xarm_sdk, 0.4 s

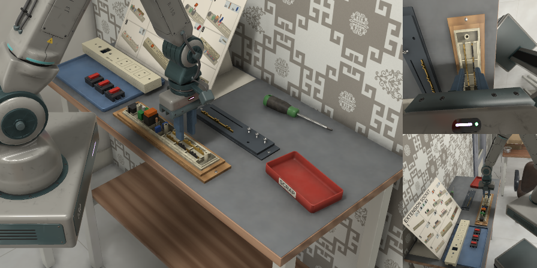R 376 212 63, 0 0 -100, -75 -66 0, 24. Base. Camera 434 -976 951, -1 80 -60, 100 1 -1
arm.set_servo_cartesian([375.6, 211.8, 62.6, 179.8, 0.2, -48.7])
arm.set_gripper_position(183)
base.move(0.0, 0.0, 0.0)

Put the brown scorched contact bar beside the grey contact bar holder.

arm.set_servo_cartesian([374.7, 211.9, 60.2, 179.9, 0.0, -48.7])
